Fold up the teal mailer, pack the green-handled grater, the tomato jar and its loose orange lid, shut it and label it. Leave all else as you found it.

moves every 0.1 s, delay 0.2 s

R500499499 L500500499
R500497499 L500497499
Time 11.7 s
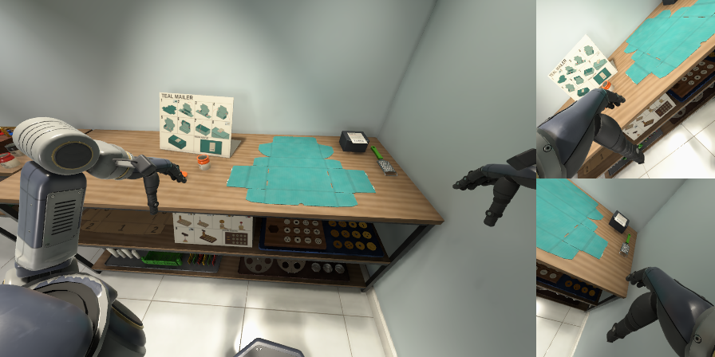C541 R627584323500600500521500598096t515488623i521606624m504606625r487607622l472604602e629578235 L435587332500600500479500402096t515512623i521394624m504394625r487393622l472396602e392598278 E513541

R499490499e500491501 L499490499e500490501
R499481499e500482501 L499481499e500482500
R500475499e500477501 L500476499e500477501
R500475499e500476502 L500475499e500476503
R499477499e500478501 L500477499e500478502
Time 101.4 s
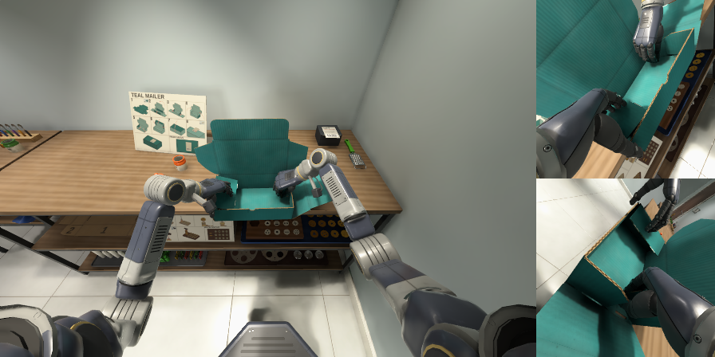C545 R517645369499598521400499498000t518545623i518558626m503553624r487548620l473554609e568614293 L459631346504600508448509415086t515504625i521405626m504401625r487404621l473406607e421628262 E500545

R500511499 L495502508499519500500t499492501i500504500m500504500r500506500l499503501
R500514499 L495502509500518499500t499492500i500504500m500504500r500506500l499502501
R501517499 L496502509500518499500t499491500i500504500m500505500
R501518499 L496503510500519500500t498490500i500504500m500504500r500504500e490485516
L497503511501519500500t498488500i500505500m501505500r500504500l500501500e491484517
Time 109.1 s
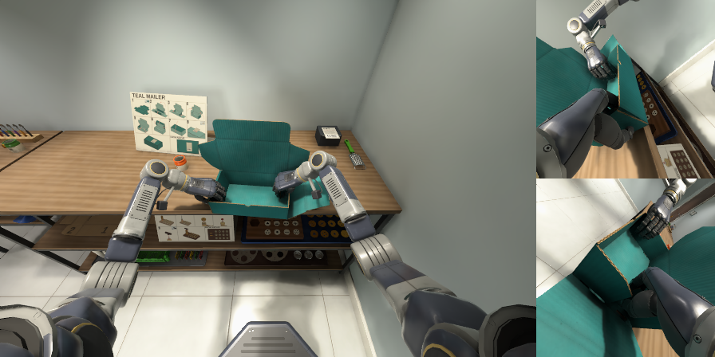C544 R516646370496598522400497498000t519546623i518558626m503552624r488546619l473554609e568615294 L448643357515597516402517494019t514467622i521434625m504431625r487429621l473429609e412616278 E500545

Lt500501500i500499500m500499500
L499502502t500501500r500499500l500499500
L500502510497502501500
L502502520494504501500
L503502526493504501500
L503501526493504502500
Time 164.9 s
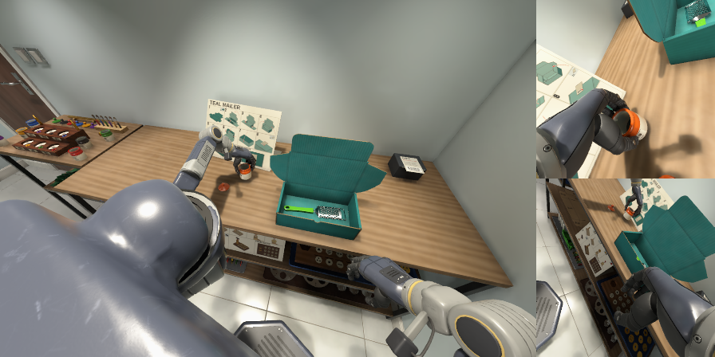C545 R559627279500600500464500593040t515520624i521575625m504574625r487575621l473577610e572634207 L473639406500600501411501454048t515486624i521423625m504423625r488431622l473428609e434602323 E543545

L507466470500505500500e487497492
L510478457500506500500
L511485451499507500500
L512489449499508500500
L513491448500508500500
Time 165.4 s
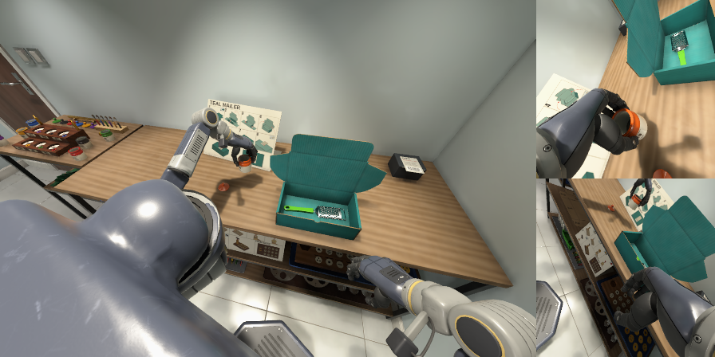C545 R559627279500600500464500593040t515520624i521575625m504574625r487575621l473577610e572634207 L477622393500600501408500460048t515486624i521424625m504423625r488431622l473428609e428600320 E543545

L520493452500508499500e497512484
L530494460499508499500e502508494
L540496469499508500500e509505505
L547499476499508500500e514503512
L549500480499508500500e517500516
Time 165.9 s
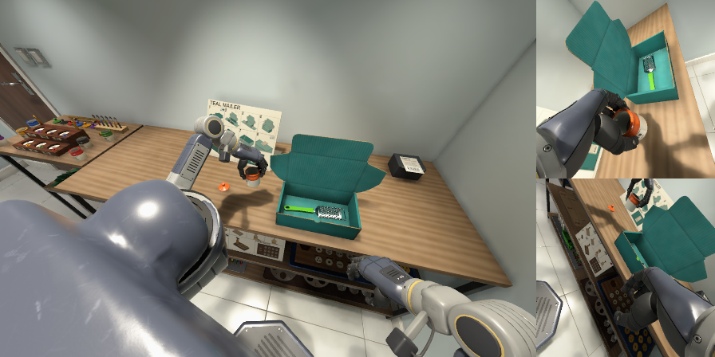C545 R559627279500600500464500593040t515520624i521575625m504574625r487575621l473577610e572634207 L489618369501600501403501474048t515486624i521424625m504423625r488431622l473428609e426608311 E543545

L549499480500508499500e519499518
L549498480500508499500e520498519
L549498480500507500500e523497520
L549499480501507500500e525496520
L549499480501508499500e527495519
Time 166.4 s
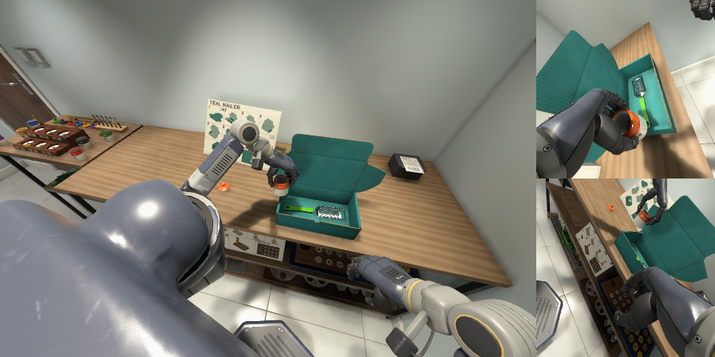C545 R559627279500600500464500593040t515520624i521575625m504574625r487575621l473577610e572634207 L516618358500600500401500489048t515486624i521424625m504423625r488431622l473428609e435608320 E543545

L549499481500508499500e530494519
L549499480500507499500e532492519
L548499480500507500500
L548499480500508500500
L543507483500507499500
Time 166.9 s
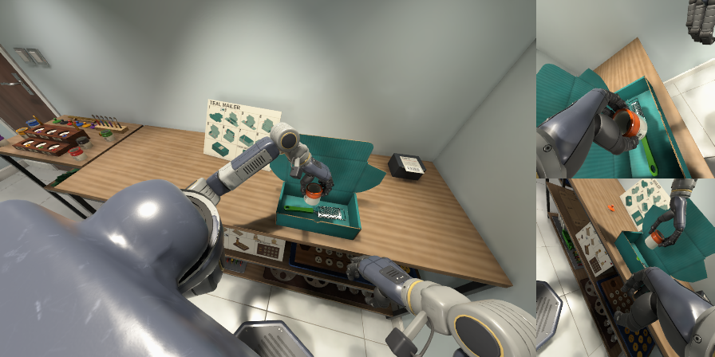C545 R558627279500600500464500593040t515520624i521575625m504574625r487575621l473577610e571634207 L543618348500600500400500504048t515486624i521424625m504423625r488431622l473428609e450604331 E543545

L532523487500505499500
L519537491
L507547496e498520486
L500547499501500499500
L498542500
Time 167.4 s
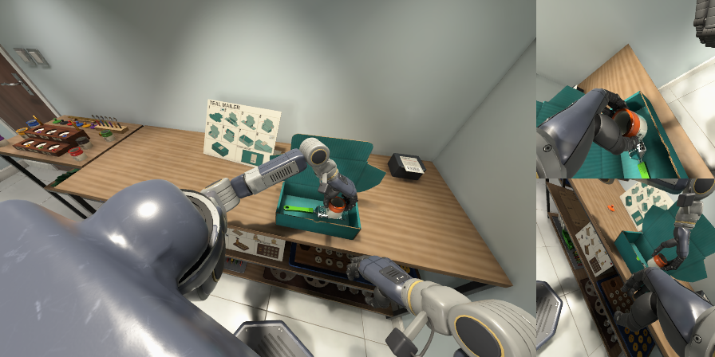C545 R558627279500600500464500593040t515520624i521575625m504574625r487575621l473577610e571634207 L561630341500600499401501513048t515486624i521424625m504423625r488431622l473428609e465606333 E543545

L499533499
L499523499
L499513499
L500505499
hold
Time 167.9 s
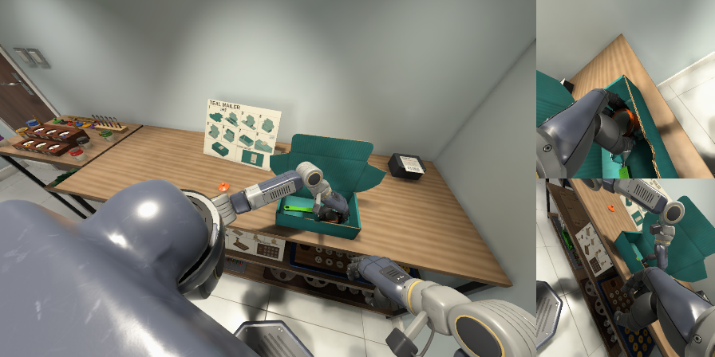C545 R558626279500600500464500593040t515520624i521575625m504574625r487575621l473577610e572634207 L561650342501600500401501513048t515486624i521424625m504423625r488431622l473428609e463615325 E543545

hold
Lt500486499i499508499m501506499
Lt500495500i500503500m500502500
Lt500501500i500499500m500499500r500499500l500499500
Lt500502500i500498500m500498500r500497500l500497500
Lt500503500i500497500m500496500r500496500l500496500
Lt500504500i500496500m500496500r500495500l500495500
Lt500506500i500493500m500493500r500485500l500488500
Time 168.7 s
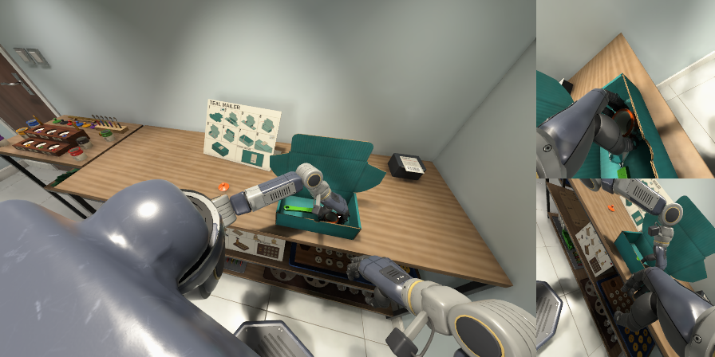C545 R558626279500600500464500593040t515520624i521575625m504574625r487575621l473577610e572634207 L561650342501600500401501513053t515489624i521421625m504421626r488428622l473426609e463615325 E543545

Lt500503500r500487500
Lr500489499
Li500498500
Lr500499500l500499500
Ll500499500
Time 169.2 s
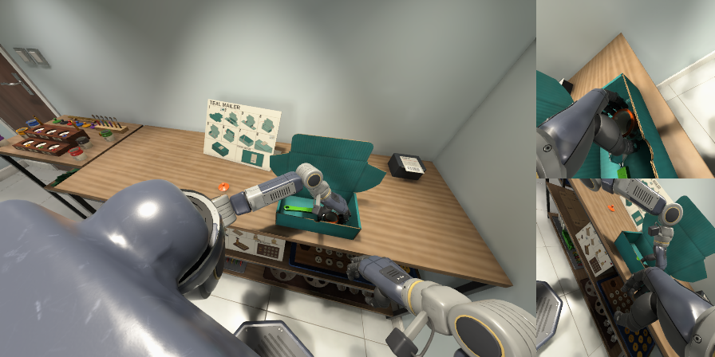C545 R558626279500600500464500593040t515520624i521575625m504574625r487575621l473577610e572634207 L561650342501600500401501513064t515493624i521415625m504414626r488414622l473414609e463615325 E543545

Ll500499500
Ll500498500
hold
hold
hold
L499500499
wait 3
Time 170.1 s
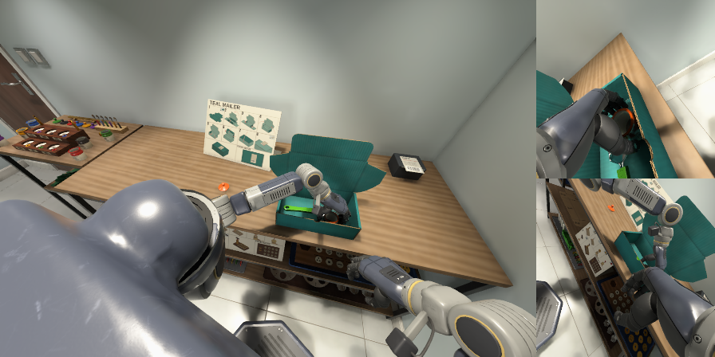C545 R558626279500600500464500593040t515520624i521575625m504574625r487575621l473577610e572634207 L561650342501600500401501513064t515493624i521414625m504414626r488413622l473411609e463615325 E543545

L500477499
L500455499e503480518
L500446499
L497448499t500495500i500504500m500504500r500504500l500503500
L488454503500499500500t500488500i500512500m500512500r500512500l500511500
L476461508500497500500t500488500m500512500l500511500
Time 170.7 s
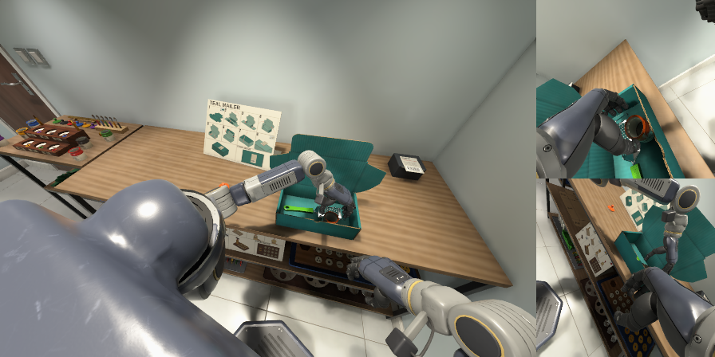C545 R558627279500600500464500593040t515520624i521575625m504574625r487575621l473577610e571634207 L561632342501600500401501513064t515493624i521414625m504414626r488413622l473411609e464607332 E543545

L464472512499495500500t500489500i500511500m500511500r500511500l500510500e476490502
L456482515499494501500t500497500i500502500m500501500l500506500
L452486517500494501500i500503500m500503500l500501500
L452486516500494500500t500500499i500502500l500501500
L453486516500494500500t500492499i500506499m500505499
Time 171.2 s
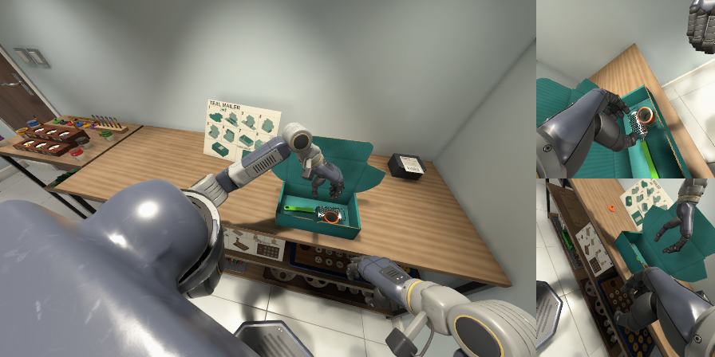C545 R558627279500600500464500593040t515520624i521575625m504574625r487575621l473577610e571634207 L543616348501600500400501505038t515480624i521427626m504427626r488428622l473425610e451603332 E543545

L454486516500494501500t500498500i500501500m500501500e472496490
L454486516500494501500t500493499i500504499m500502499e473494490
L453486516500494500500t500502500i500498500m500498500e475495489
L453486516500494500500m500499500
L453485517500494501500
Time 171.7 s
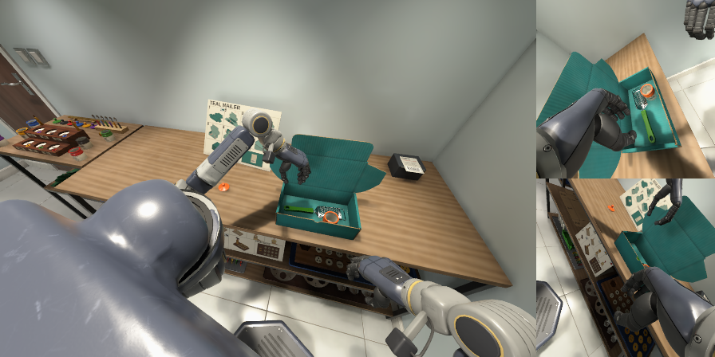C545 R558627279500600500464500593040t515520624i521575625m504574625r487575621l473577610e571634207 L520609356501600500400501494031t515476624i521430625m504430625r488428622l473425610e439602326 E543545

L453486516500494501500
L453487516500494501500
L453490517500493501500e482491491
L455496518500493500500e483493489
L460511519500494500500
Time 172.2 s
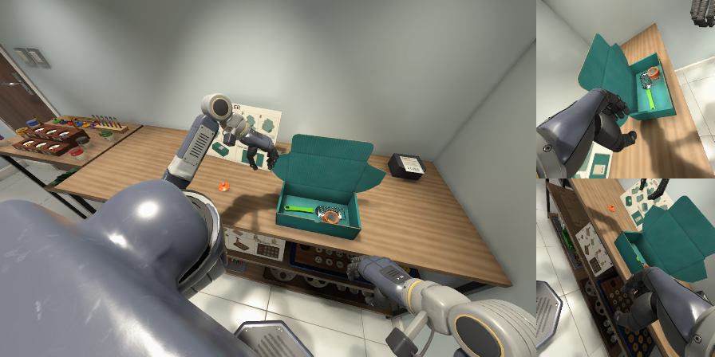C545 R559627279500600500464500593040t515520624i521575625m504574625r487575621l473577610e572634207 L491601367501600500402501481034t515478624i521429625m504429625r488428622l473425610e426599319 E543545

L465526520500494501500
L468534521500493501500
L469535521500493500500
L469534520501494500500e498507490
L469534520501494501500
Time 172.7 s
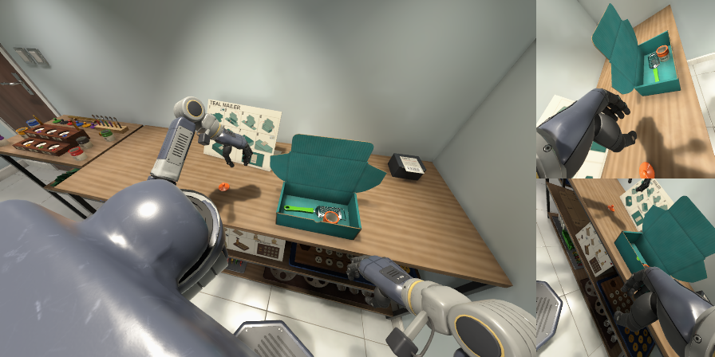C545 R559627279500600500464500593040t515520624i521575625m504574625r487575621l473577610e572634207 L472611377501600500405501470034t515478624i521429625m504429625r488428622l473425610e423602313 E543545

L469534520500494501500
L469534521500494500500
L469533521501494500500
L471531519501494501500
L482519511501496501500
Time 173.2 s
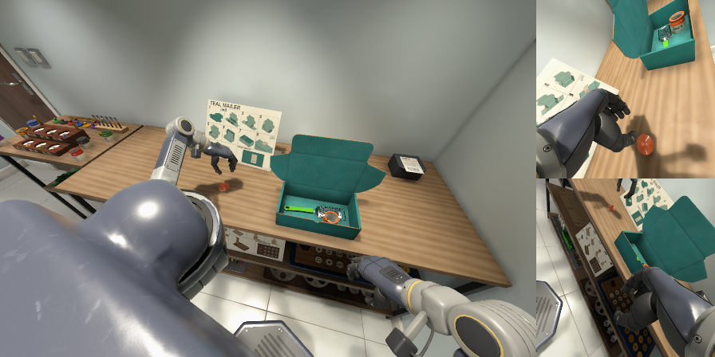C545 R559627279500600500464500593040t515520624i521575625m504574625r487575621l473577610e572634207 L454630389501600499409500459034t515478624i521429625m504429625r488428622l473425610e423605310 E543545

hold
hold
hold
hold
hold
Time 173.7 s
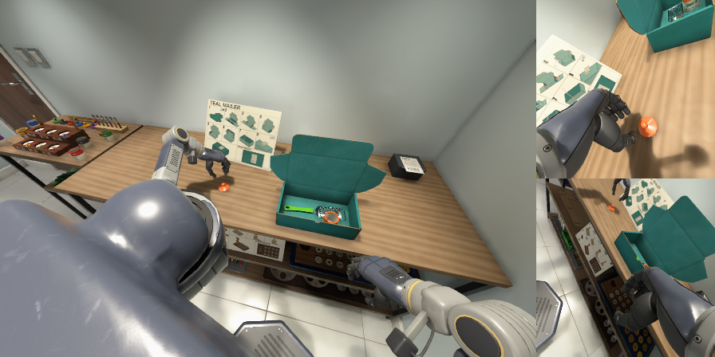C545 R559627279500600500464500593040t515520624i521575625m504574625r487575621l473577610e572634207 L446639395500600500411500454034t515478624i521429625m504429625r488428622l473425610e424605311 E543545

L504518495e501507495
L508535491
L507534493
L503524497
L500513498
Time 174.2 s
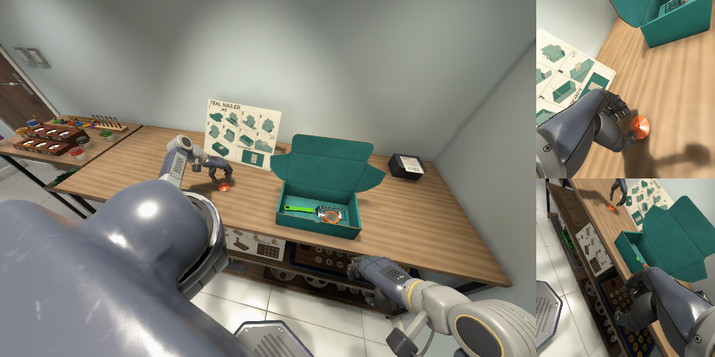C545 R559627279500600500464500593040t515520624i521575625m504574625r487575621l473577610e572634207 L448649393500600500411500454034t515478624i521429625m504429625r488428622l473425610e425608309 E543545

hold
L500499499
hold
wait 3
L501498498
hold
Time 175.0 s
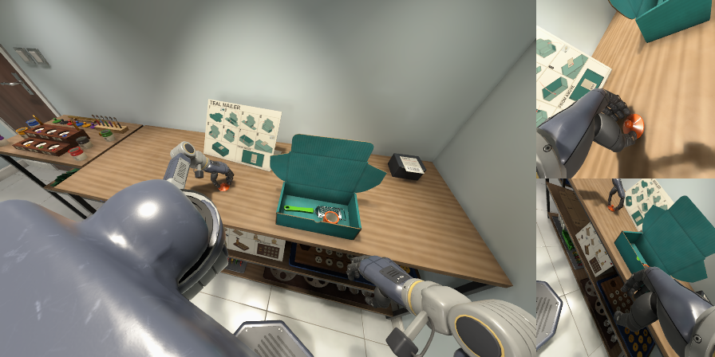C545 R559627279500600500464500593040t515520624i521575625m504574625r487575621l473577610e572634207 L448654393500600500411500454034t515478624i521429625m504429625r488428622l473425610e427611308 E543545

L500499499
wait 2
Lt500496500i500504500m500505500r500506500l500503500
hold
Lm500505500r500506500l500503500
Lt500497500i500504500m500505500r500506500l500504500
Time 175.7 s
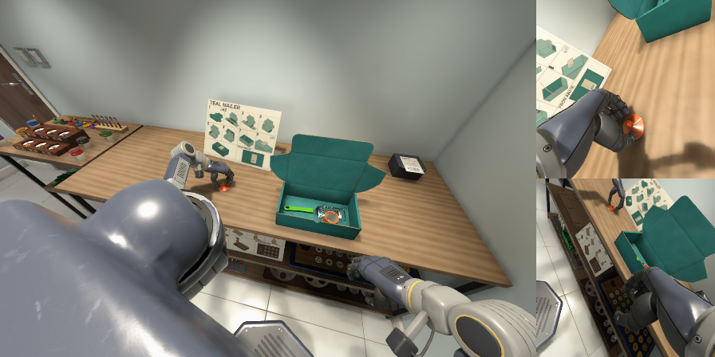C545 R559627279500600500464500593040t515520624i521575625m504574625r487575621l473577610e572634207 L449654393500600500411500454033t515477624i521430625m504430625r488429622l473426610e427611308 E543545

Li500504500m500505500r500506500l500504500
Lm500505500r500506500l500504500
Lt499497500i500504500m500505500r500506500l500505500
Li500504500m500505500r500506500l500505500
Li500504500m500505500r500506500l500506500
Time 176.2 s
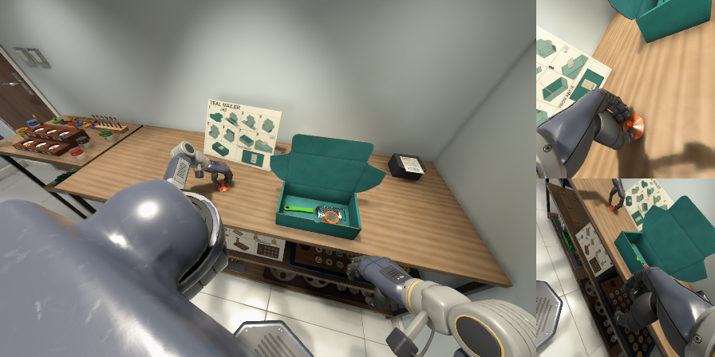C545 R559627279500600500464500593040t515520624i521575625m504574625r487575621l473577610e572634207 L449654393500600500411500454021t516473624i521436625m504438625r488440622l473432610e427611308 E543545

Lt500497500i500504500m500505500r500506499l500506500
Lt500496500i500504500m500505500l500506500
Li500504500m500505500l500506500
Lt500501500i500504500m500501499r500501500l500506500
Lt500497500i500501500m500502499r500501500l500506500
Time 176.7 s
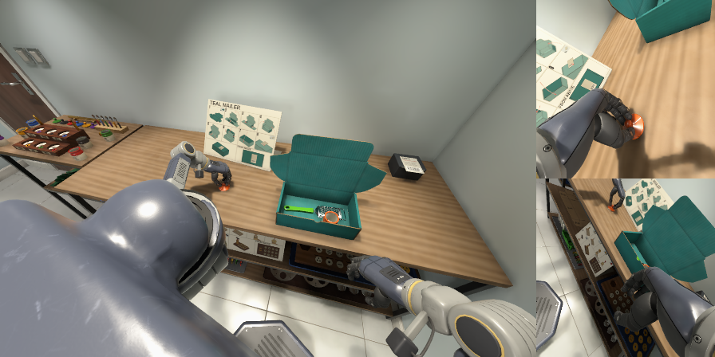C545 R559627279500600500464500593040t515520624i521575625m504574625r487575621l473577610e572634207 L449654393500600500411500454010t515469624i521442625m504445626r488449621l473441610e427611308 E543545

Lt501490497i499503498m500503498
Lt502483495i499506497m501504498
Lt502482494i499508497m501505498
Lt501484495i500509497m501506498r500501500
hold
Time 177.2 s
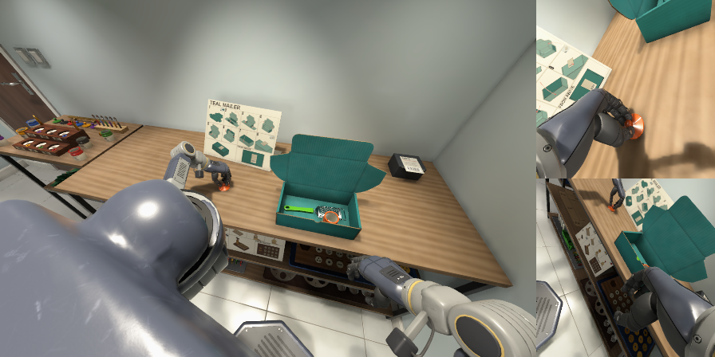C545 R559627279500600500464500593040t515520624i521575625m504574625r487575621l473577610e572634207 L449654393500600500411500454008t515467624i521443625m504446625r488450621l473448610e427611308 E543545

Li499510496m500507497
Lm500506497
L500486498
L500465498
L500449499e489482508
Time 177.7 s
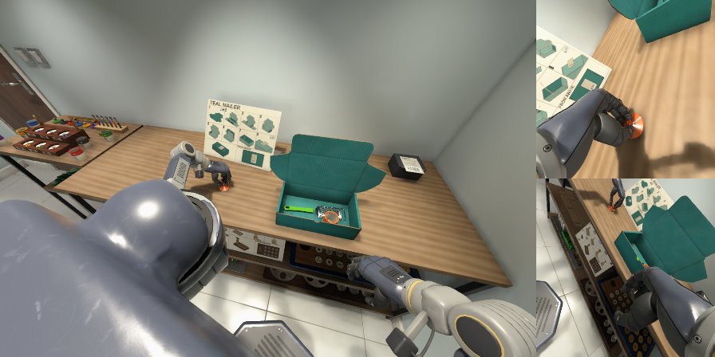C545 R559627279500600500464500593040t515520624i521575625m504574625r487575621l473577610e572634207 L449654393500600500411500454006t515466624i521443625m504447626r488451621l473448610e427611308 E543545

L501445498e488479510
L511454493500503500500e493486508
L528470485499506500500e499497503
L541483478499508500500e504505500
L547492475500509499500e507509498
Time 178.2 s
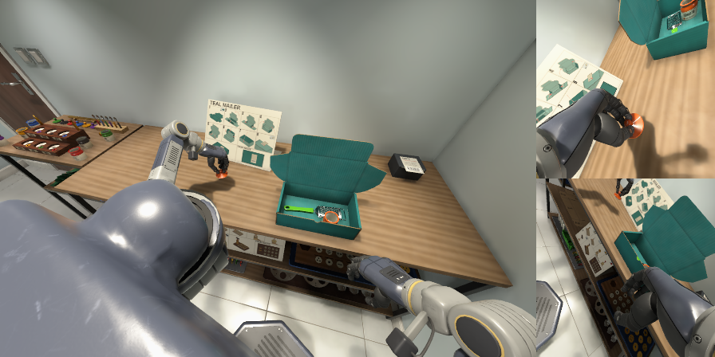C545 R559626279500600500464500593040t515520624i521575625m504574625r487575621l473577610e572634207 L452629391500600501410500457006t515466624i521443625m504447626r488451621l473448610e423604311 E543545

L548495475500509499500
L547496475500509500500
L547496474500509500500
L547496474500509500500
L547496475500510499500e511503508
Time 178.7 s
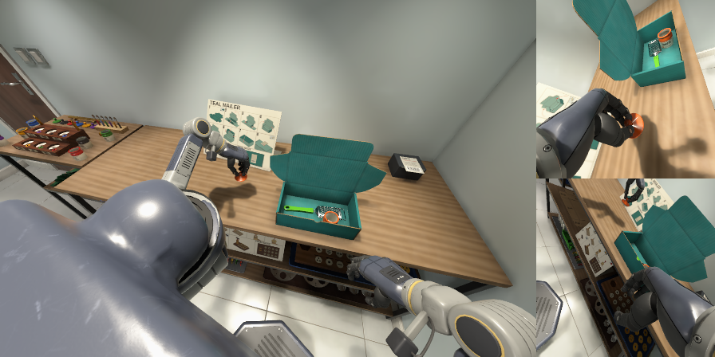C545 R559627279500600500464500593040t515520624i521575625m504574625r487575621l473577610e572634207 L478625378500600500404500472006t515466624i521443625m504447626r488451621l473448610e428609311 E543545

L547496475500510499500e511501510
L547495475500509500500e514501513
L548495475500509500500e517500514
L548495475500509499500e518499515
L547496474500509499500e520498516
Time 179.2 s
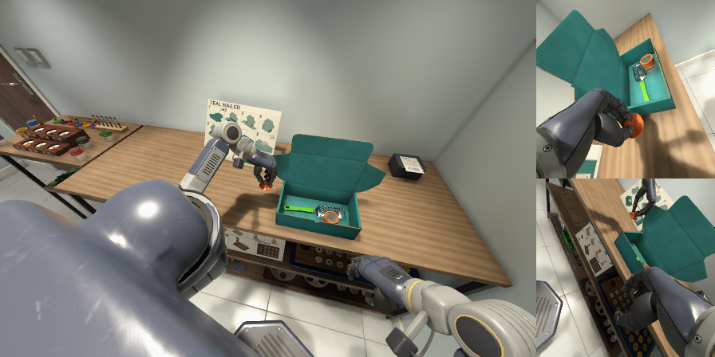C545 R559626279500600500464500593040t515520624i521575625m504574625r487575621l473577610e572634207 L504623365500600500400500490006t515466624i521443625m504447626r488451621l473448610e435610317 E543545

L546496474500509500500e522496518
L547495475500509500500e525494519
L542504477500508499500e524499513
L533520482500507499500e518507502
L520535488e511515491
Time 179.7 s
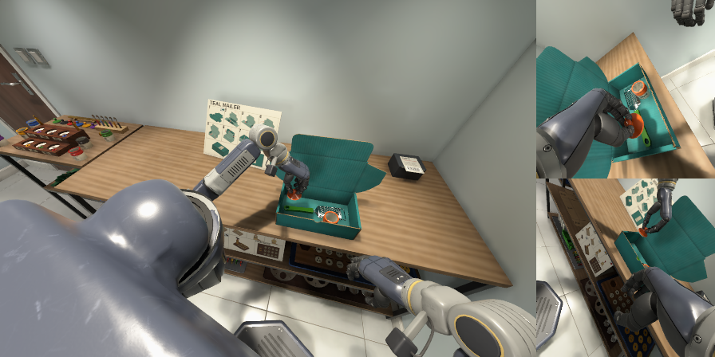C545 R558627279500600500464500593040t515520624i521575625m504574625r487575621l473577610e572634207 L528622353500600500400500506006t515466624i521443625m504447626r488451621l473448610e444609325 E543545

L508545495500502500500t500486495e504521482
L501548498e500521479
L499543499e499517481
L499533499e499513485
L500524499e500508489
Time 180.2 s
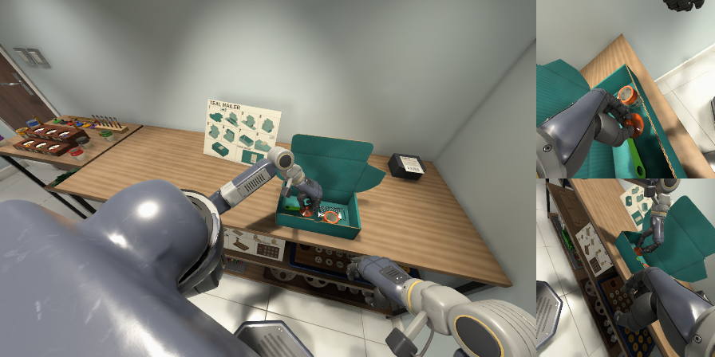C545 R558627279500600500464500593040t515520624i521575625m504574625r487575621l473577610e572634207 L538641348500600500401500514006t515466624i521443625m504447626r488451621l473448610e449616320 E543545

L500514499e500505494
hold
L499500499
hold
hold
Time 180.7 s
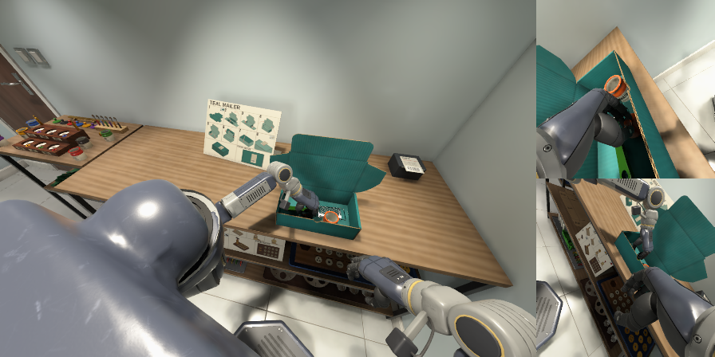C545 R558626279500600500464500593040t515520624i521575625m504574625r487575621l473577610e572634207 L538653348500600500401500514006t514466624i521443625m504447626r488451621l473448610e449621315 E543545

Lt500493498i500505498m500503498
Lt501500500i500501500m500501500
Lt500501500i500498500m500498500r500498500l500498500
Lt500502500i500497500m500497500r500497500l500497500
L500499499t500503500i500496500m500496500r500495500l500495500
Lt500508500i500492500m500492500r500493499l500492500
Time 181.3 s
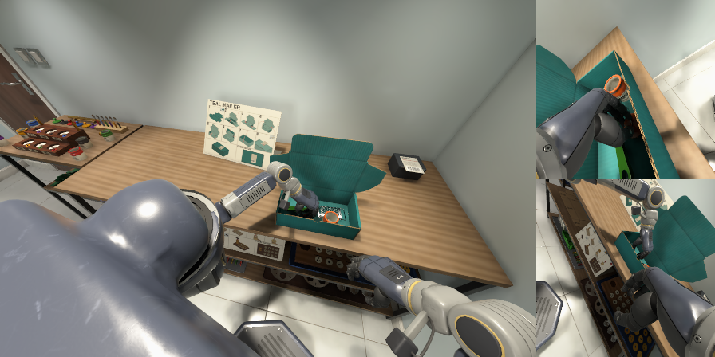C545 R558626279500600500464500593040t515520624i521575625m504574625r487575621l473577610e572634207 L538653348500600500401500514010t515468624i521441625m503446626r488450621l473447610e449621315 E543545

Lt500506500i500494500m501488499r500488500l500487500
Lt500502500m501491499l500492500
Lr500490501l500493500
Ll500496499
hold
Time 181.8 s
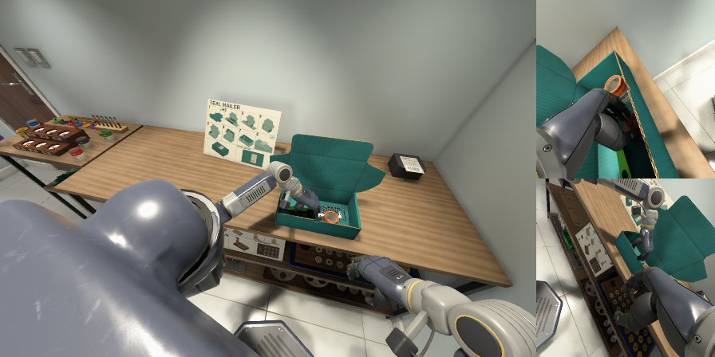C545 R558626279500600500464500593040t515520624i521575625m504574625r487575621l473577610e572634207 L538653348500600500401500514026t515474624i521434625m504434625r488437621l473435610e449620315 E543545

hold
hold
L500478499
L500457499
L500450499
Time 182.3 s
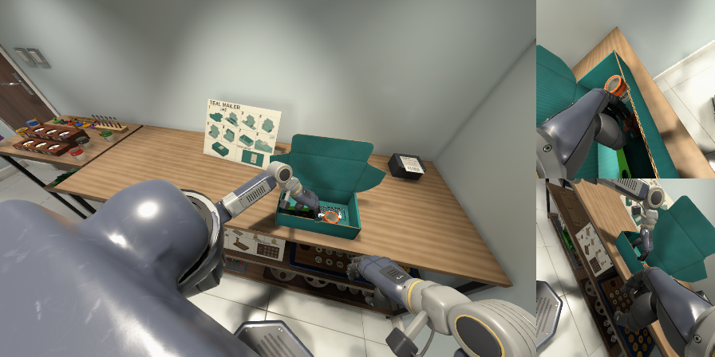C545 R558626279500600500464500593040t515520624i521575625m504574625r487575621l473577610e572634207 L538653348500600500401500514025t515473624i521434625m504433625r488433622l473431609e449621315 E543545

L499451498500499500500e500479521
L495453496500496499500e496481517
L489457492500493499500
L482468488500489499500
L477478484500486498500
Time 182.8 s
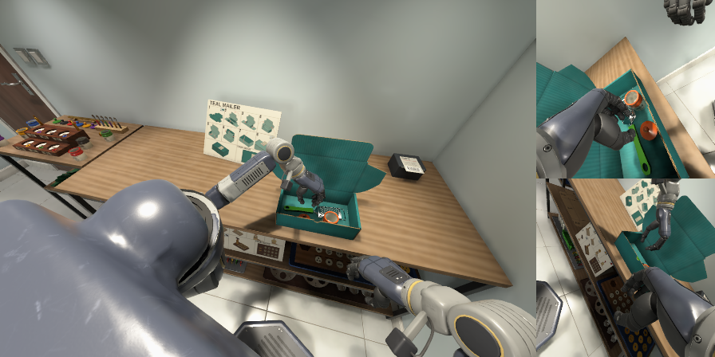C545 R558627279500600500464500593040t515520624i521575625m504574625r487575621l473577610e572634207 L536626347501600500400501509025t515473624i521434625m504433625r488433622l473431609e448610325 E543545

L474483483500484498500
L474483483500483498500
L475483483500483498500
L475483483500484499500e485502487
L474483483500484499500
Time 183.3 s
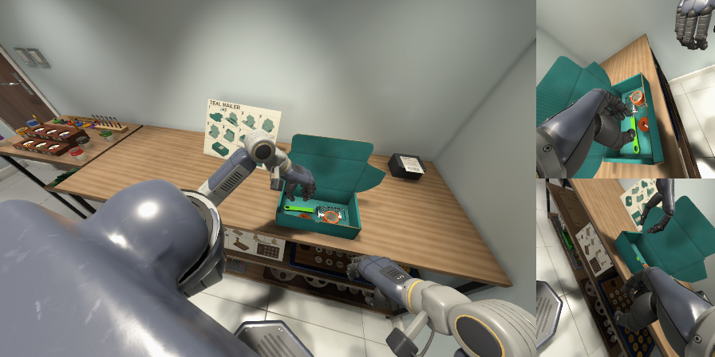C545 R558626279500600500464500593040t515520624i521575625m504574625r487575621l473577610e572634207 L525615340504600501401504484025t515473624i521434625m504433625r488433622l473431609e441614318 E543545

L476484485500485499500
L486490490500491499500
L495497496
hold
hold
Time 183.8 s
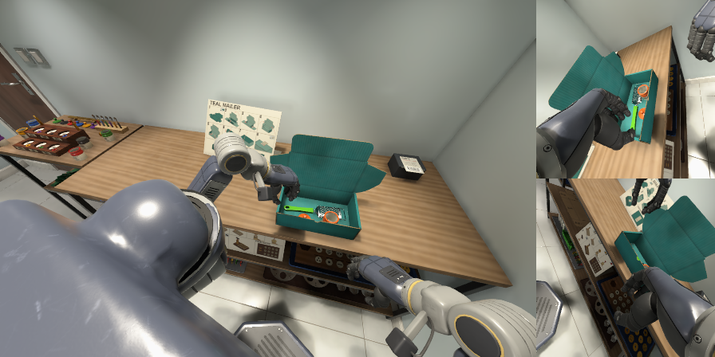C544 R559627279500600500464500593040t515520624i521575625m504574625r487575621l473577610e572634207 L513607332507600503410508458025t515473624i521434625m504433625r488433622l473431609e435615312 E543545

hold
L500499498500500500500
B500499503
B498495513
B495490528
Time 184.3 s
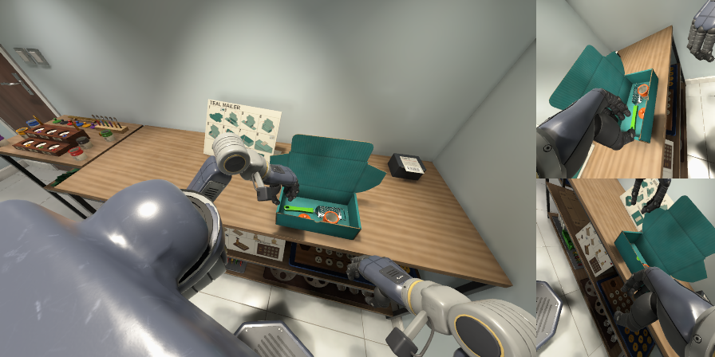C545 R559627279500600500464500593040t515520624i521575625m504574625r487575621l473577610e572634207 L513607332507600503410507458025t515473624i521434625m504433625r488433622l473431609e435615311 E543545

B493485542
B492480553
B490476562
B489475568
B489474572
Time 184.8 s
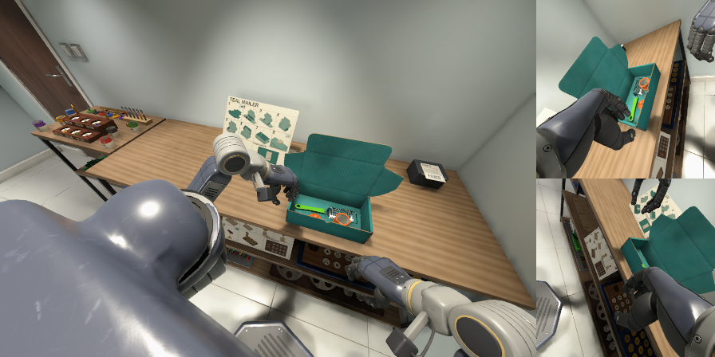C545 R559627279500600500464500593040t515520624i521575625m504574625r487575621l473577610e572634207 L513607332507600503410507458025t515473624i521434625m504433625r488433622l473431609e435615311 E543545

B490474572
B490475569
B491477562
B492480553
B493484542
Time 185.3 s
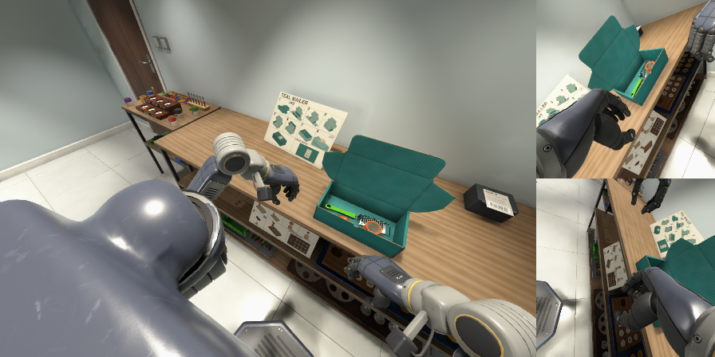C544 R559627279500600500464500593040t515520624i521575625m504574625r487575621l473577610e572634208 L513607332507600503410507458025t515473624i521434625m504433625r488433622l473431609e435615312 E543545

B495490530
B498495515
hold
hold
hold
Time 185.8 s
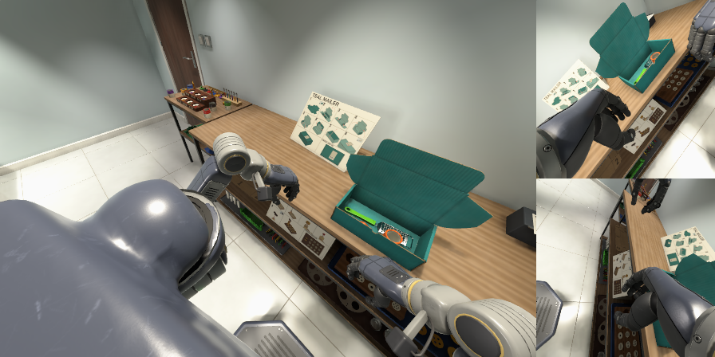C544 R559627280500600500464500593040t515520624i521575625m504574625r487575621l473577610e572634208 L513607333507600503410507458025t515473624i521434625m504433625r488433622l473431609e435615312 E543545

hold
hold
E491500
E466500
E432500
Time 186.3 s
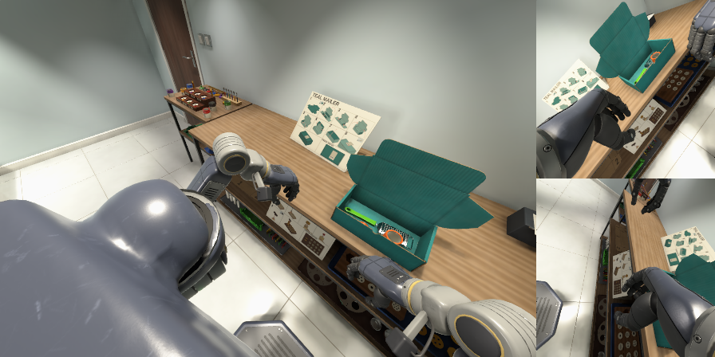C545 R558627279500600500464500593040t515520624i521575625m504574625r487575621l473577610e572634207 L513607332507600503410507458025t515473624i521434625m504433625r488433622l473431609e435615311 E543545

E400500
E382500
E380500
E397500
E429500
